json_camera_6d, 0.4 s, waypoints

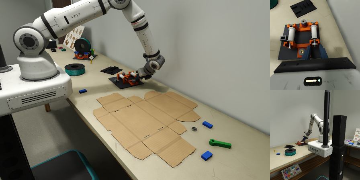R 27 -79 1101, -42 33 85, 84 -21 50, 29. Base. Camera 1294, 5 -89 -46
{"arm": {"position": [0.027, -0.079, 1.101], "rotation": [-0.347, -0.918, 0.190, 0.840, -0.215, 0.499], "gripper": 0.029}, "base": [0.000, 0.000, 0.000]}

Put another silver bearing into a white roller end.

{"arm": {"position": [0.032, -0.075, 1.094], "rotation": [-0.346, -0.919, 0.187, 0.839, -0.214, 0.500], "gripper": 0.036}, "base": [0.000, 0.000, 0.000]}
